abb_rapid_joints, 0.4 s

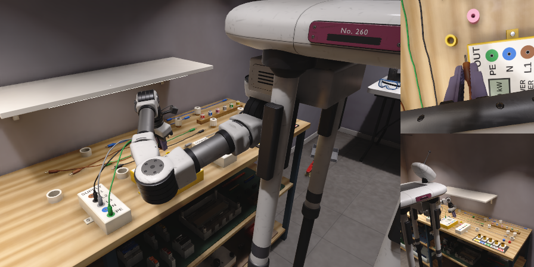R joints -86 76 84 126 89 86 46, 628 85 90, 13 -31 -94, -99 -10 -10, 12. Torso joints 677. Base. Camera -164 662 611, 64 -63 -43, -70 -71 0
MoveAbsJ [-85.6,75.9,83.7,125.8,88.7,85.8,45.8], vmax, fine, tool0;
g_MoveTo 11.5;
Set_torso [676.7];
Set_base [0.0,0.0,0.0];

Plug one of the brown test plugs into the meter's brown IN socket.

MoveAbsJ [-84.0,94.4,87.4,136.6,91.2,96.8,31.8], vmax, fine, tool0;
g_MoveTo 0.3;
Set_torso [673.1];
Set_base [-0.1,-0.1,0.0];
